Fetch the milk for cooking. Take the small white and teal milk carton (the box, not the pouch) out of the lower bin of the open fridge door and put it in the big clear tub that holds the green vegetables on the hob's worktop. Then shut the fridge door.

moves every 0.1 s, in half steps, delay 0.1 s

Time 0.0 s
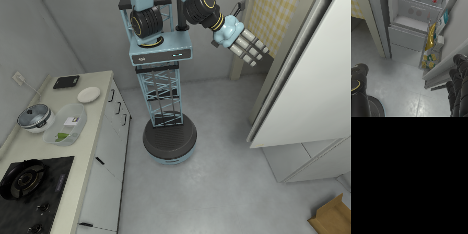C551 R567596415573567518531492405153t500408676i530590678m500590678r470590678e469466468

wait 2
R504502501500502502500
R508506503500504502500
R517510504500506504500
R521514505501510506500
R527518509501514508500
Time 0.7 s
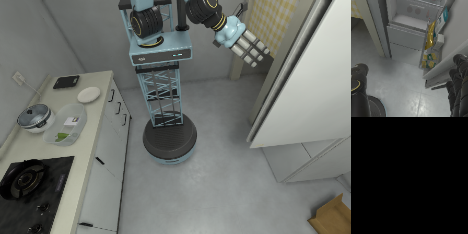C551 R570597415572568516528493404153t500408676i530590678m500590678r470590678e470466468

R532520512501516508500e503502496
R534522514501518510500e503502494
R534522514501520510500e506502497
R537522520501522510500e510500499
R537522526501524510500e510500499
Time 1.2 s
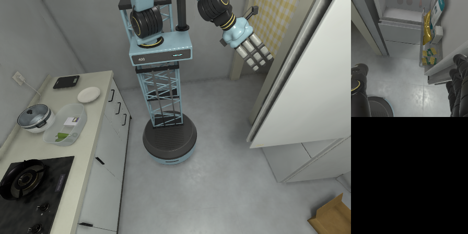C551 R579604419567574505511496401153t500408676i530590678m500590678r470590678e472467467

R535520526499526510500e508500499
R532518528499528508500e508502501
R528516531499528508500e508502499
R524514533499528506500e508502499
R522510534499526506500e508502499
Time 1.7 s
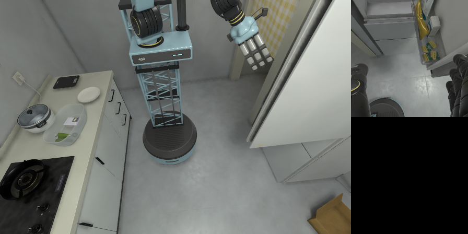C551 R587608425561579491489496401153t500408676i530590678m500590678r470590678e474467466

R516506534500526504500e508502499
R514502533498526502500e506500499
R510502531498524502500e506500497
R508500529498520502500e506502497
R503498528498518502500e504502498
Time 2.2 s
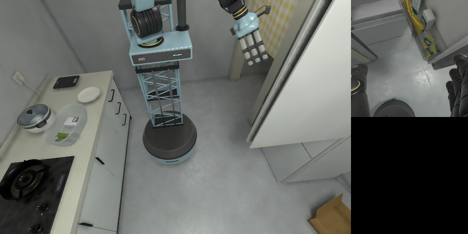C551 R591609433555580477467495406153t500408676i530590678m500590678r470590678e476468466

R501498524498516502500e504502500
R500498520498512500500e504500500
R500498514498508500500e504500498
R499498510500506500500e502500498
Re500502500
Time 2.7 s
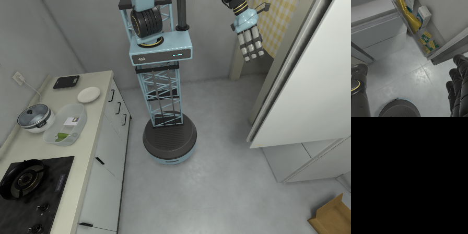C551 R591609438551581469456493410153t500408676i530590678m500590678r470590678e477468466

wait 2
R500500500
hold
R509502495500506498500t500503500i500497500m500497500r500497500
R536510483501522496500t500506500i500494500m500494500r500494500
R561516474501534496500t500509500i500491500m500491500r500491500
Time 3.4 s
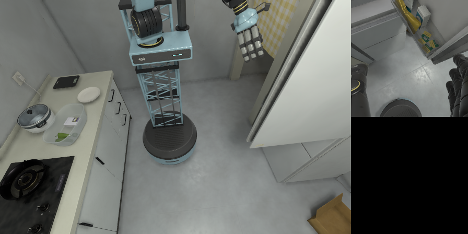C551 R592609438550580467452494412153t500409676i530588678m500588678r470588678e480469462

R573522469501538496500t500510500i500490500m500490500r500490500
R571520469501538494500t500510500i500490500m500490500r500490500
R567516472501538492500t500508499i500490499m500490499r500490499
R569516471499540492500t500507499i500491499m500491499r500491499
R573518469499540494500t500506500i500496500m500496500r500496500
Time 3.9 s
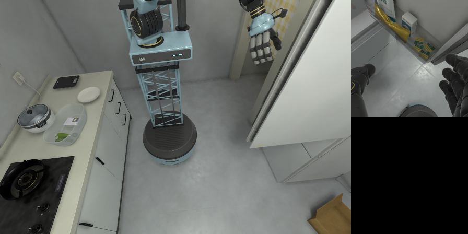C551 R608613430541579455428499431129t500422677i530574678m500574678r470574678e497478449

R573520469499538494500t500500501
R571518469499538492500t500507502i500493501m500493501r500493501
R569516469497540490500t500499500i500499500m500499500r500499500
R571516469497538492500t500502499
R573518469497538492500t500504499i500499500m500499500r500499500
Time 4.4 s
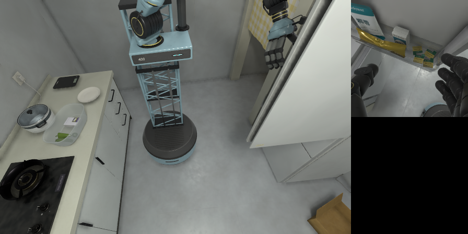C551 R626618421527577443408503461115t500428677i530566679m500566679r470566679e519492441

R573518469497538492500t500515501i500493501m500493501r500493501
R571516469497538490500t500501500i500501500m500501500r500501500
R573516471497538490500t500498499
R561514474495532493500
R535508486496518497500
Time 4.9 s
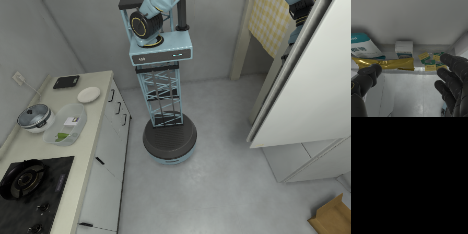C551 R646623412508575435400510499113t500431677i530567679m500567679r470567679e544514440

hold
hold
R496496500500498498500
R503512492t500504500i500498500m500498500r500498500
R507538473t500507500i500495500m500495500r500495500
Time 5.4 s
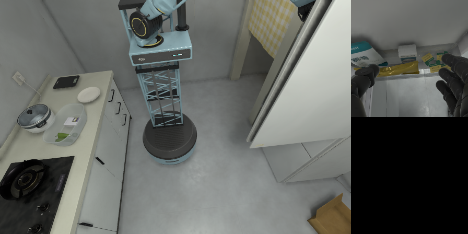C551 R649624411506574433401510503116t500430676i530568678m500568678r470568678e545515441

R508562455t500506500i500491500m500491500r500491500
R511572446t500503500i500496500m500496500r500496500
R512572448500500500500t500501500i500496500m500496500r500496500
R508564453t500501500i500496500m500496500r500496500
R507556459t500502500
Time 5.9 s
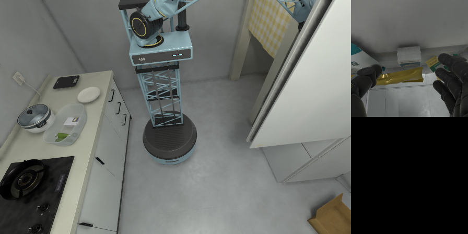C551 R651640399505574433401510504103t500435676i530561678m500561678r470561678e551528435

R504550463t500504500
R502544468t500502500i500499500m500499500r500499500
R501532474t500510501i500495500m500495500r500495500
R500518482t500501500i500500499m500500499r500500499
R499508492t500504500i500498500m500498500r500498500
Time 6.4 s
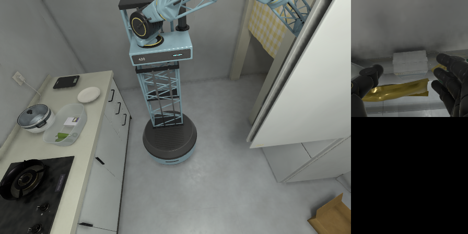C551 R652651391505574433401510504096t500438676i530557678m500557678r470557678e553535431

Rt500499500i500502500m500502500r500502500
Rt500499500
hold
Rt500519500i500484500m500484500r500501500
Rt500524501i500486501m500486501
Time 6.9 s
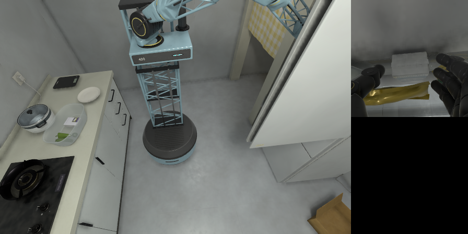C551 R652652390506574433401510503094t500440676i530557678m500557678r470557678e553535431

Rt500524500i500486501m500486501
Rt500521499i500488500m500488500
Rt500519499i500487500m500487500
Rt500522497i500487500
Rt500524495i500487499m500486499
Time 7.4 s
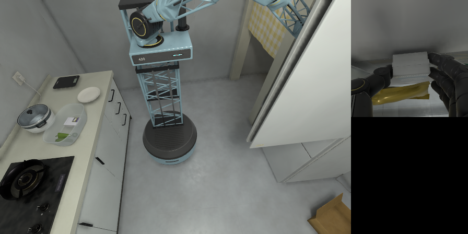C551 R653652390506574433401511503059t500463678i530540680m500545680r470558678e553535431

Rt500524494i500486498
Rm500484498
R498500500500502500500i500485498
hold
hold
hold
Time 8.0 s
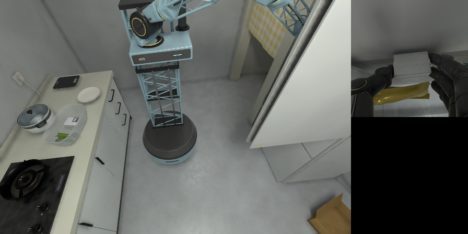C551 R653652390505574433401510504058t500465678i530541680m500546680r470558678e553535431

R498472502
R499444504
R499418506e479452513
R495414511
R492408519
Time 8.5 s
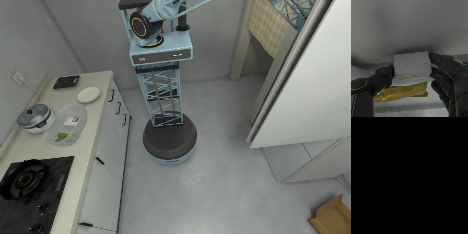C551 R652641391505574433401511504058t500465678i530542681m500546681r470558678e549527433

R481412529500502500500
R453430546500508500500
R427458563500512500500
R412476571500514502500
R416486567500514502500
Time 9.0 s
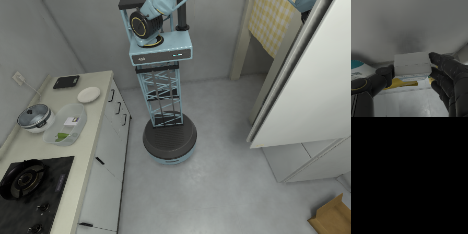C551 R641624402502574433401511509058t500465678i530542681m500547681r470558678e540511438

R445492543
R478498517
hold
hold
R453498496500506500500
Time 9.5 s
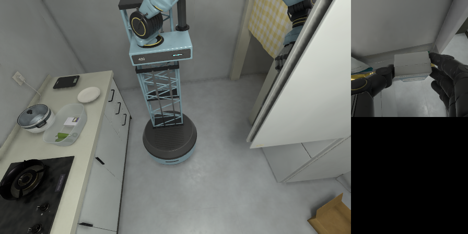C551 R632623410499574433402511514058t500465678i530542681m500547681r470558678e537507440

R404500490500510500500
R379500483500512500500
R379502483500512502500
R383504484500514502500
R385504484500514502500
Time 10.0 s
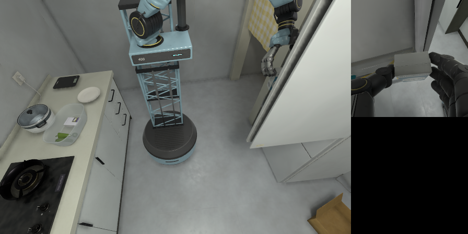C551 R608623407494574433403511521058t500465678i530542681m500547681r470558678e524496439

R383504480500512502500
R382506476500512502500
R386512472500510502500
R389516465502510502500
R392518459500510502500
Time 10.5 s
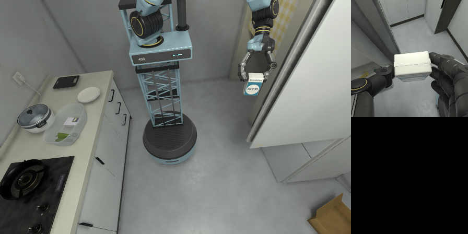C551 R579626401487574434405511530058t500465678i530542681m500547681r470558678e510487440

R395522452500508500500
R399526450500506500500
R402530444500506502500
R406532439
R410536437
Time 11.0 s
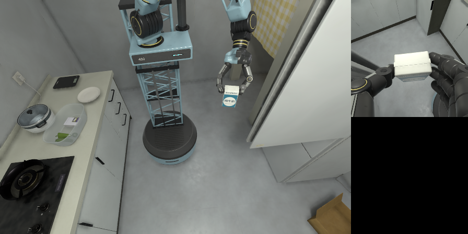C551 R555632389484574435407511535058t500465678i530542681m500547681r470558678e502484438

R412536436498502500500
R411536434498502500500
R413536434
R411536434500502502500
R411536434498504502500
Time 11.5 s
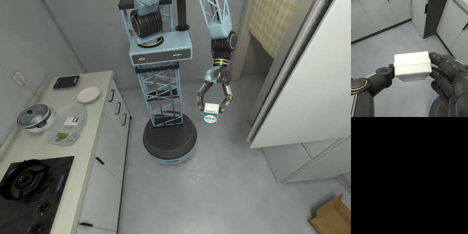C551 R529643371483574435408511537058t500465678i530542681m500547681r470558678e494487427

R411536434
R413536434498502500500
R411536434
R410536437498502500500
R408536439
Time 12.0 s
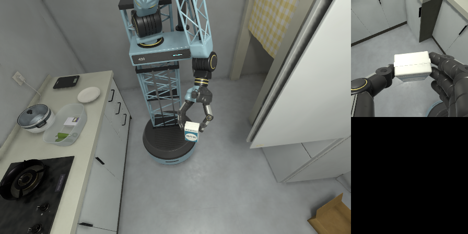C551 R509652355481573435408510539058t500465678i530542681m500547681r470558678e488491416

R406534443500502500500
R403532446
R399532452498502500500
R398532456
R395530463
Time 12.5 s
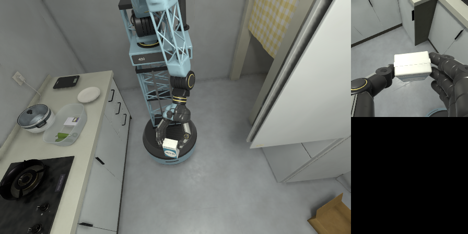C551 R484662340480573435409511540058t500465678i530542681m500547681r470558678e475498403

R393528467
R390528475
R389526480
R386524488
R385520496500500502500
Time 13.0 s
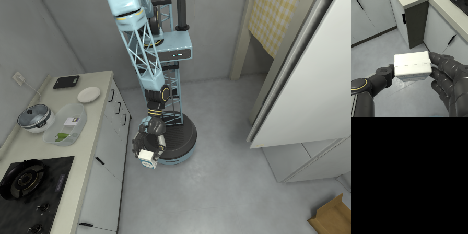C551 R453670332480573434409511540058t500465678i530542681m500547681r470558678e451506393

R384518504
R386516510
R385514516500498500500e408516507
R384512522e409512513
R387510530500498500500e408510519
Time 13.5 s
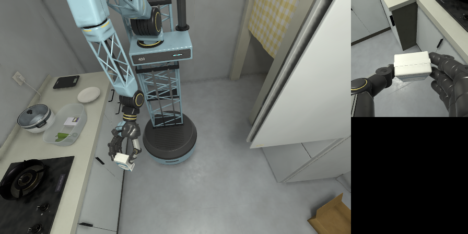C551 R426675333480573434409510540058t500465678i530542681m500547681r470558678e433509393

R390508536500498500500e406508526
R390506542500498500500e407506534
R391504548500498500500e410504541
R394502551500498500500e413502547
R396498553500496500500e416500553
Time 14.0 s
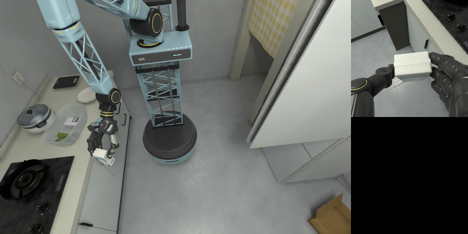C551 R397677343481573434408510538058t500465678i530542681m500547681r470558678e409511401

R398498557e418498556
R399496561502498500500e421498562
R399496563502498500500e424498568
R399496563500496500500e428498569
R401496563500496500500e432502571
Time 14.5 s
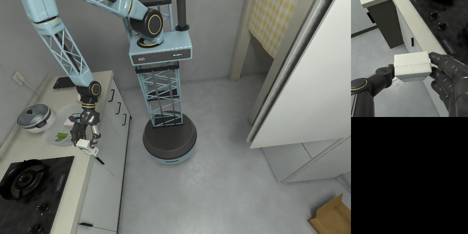C551 R368677359483573434407510536058t500465678i530542681m500547681r470558678e385511419

R401496563e437500574
R401496563502498500500e441502576
R401496563502496500500e443506578
R401494563e449506575
R401496565500498500500e451508575
